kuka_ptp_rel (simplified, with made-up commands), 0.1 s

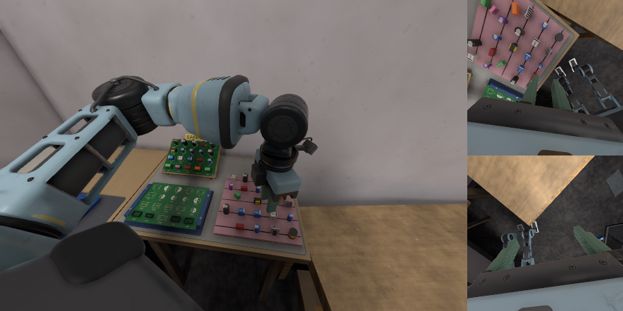R joints 132 80 -74 130 -69 110 -126, 341 -362 218, 0 0 -100, 0 -100 0, 110. L joints 134 31 -93 111 104 -90 34, 444 102 158, 0 0 -100, -71 -70 0, 26. Torso joints 382. Base. Head 32 36. Camera 197 46 468, 69 43 -59, 53 -85 0

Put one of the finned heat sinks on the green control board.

R: PTP_REL {A1 -0.14, A2 0.10, A3 -0.10, A4 0.06, A5 -0.13, A6 -0.14, A7 -0.10}
L: PTP_REL {A1 -1.28, A2 -1.04, A3 -1.24, A4 -0.71, A5 -1.56, A6 1.34, A7 -3.41}
SET_torso({t1 0.9})
